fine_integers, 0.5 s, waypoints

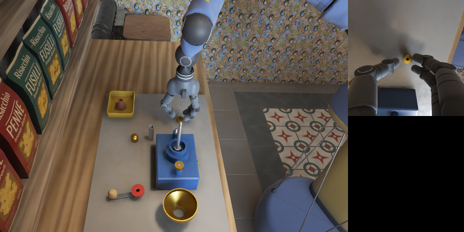R 705 -347 57, 1 0 -100, -95 32 -1, 28, tips 0 -27 176, 15 24 178, -15 24 178. Camera 1049 345 843, -29 -63 -72, -93 36 7
70456,-34744,5710,-18256,25479,-99,2845,0,-2657,17629,1517,2449,17770,-1517,2428,17763

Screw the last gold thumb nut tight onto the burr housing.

70345,-34826,3813,-18248,25489,-90,2245,0,-2306,17629,1517,2099,17770,-1517,2078,17763
